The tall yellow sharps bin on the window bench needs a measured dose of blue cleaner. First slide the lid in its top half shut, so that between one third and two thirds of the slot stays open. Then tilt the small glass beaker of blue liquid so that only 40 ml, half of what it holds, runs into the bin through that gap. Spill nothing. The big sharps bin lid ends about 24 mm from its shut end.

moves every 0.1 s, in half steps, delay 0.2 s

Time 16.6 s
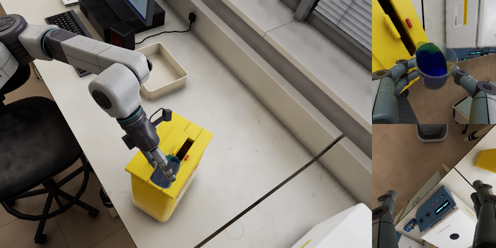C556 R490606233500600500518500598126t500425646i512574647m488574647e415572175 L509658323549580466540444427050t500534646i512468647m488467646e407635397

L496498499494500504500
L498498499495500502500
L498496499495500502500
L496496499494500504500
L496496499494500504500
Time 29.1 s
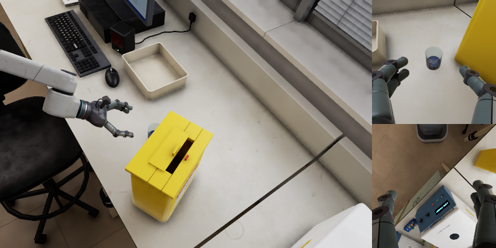C556 R489606233500600500518500598126t500425646i512574647m488574647e416572176 L478709390583553516519500402088t500553646i512448647m488448647e345636390

hold
hold
hold
hold
hold
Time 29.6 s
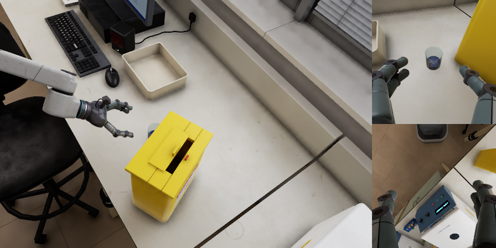C556 R489606233500600500518500598126t500425646i512574647m488574647e416572175 L478709390583553516519500402088t500553646i512448647m488448647e345636390

done
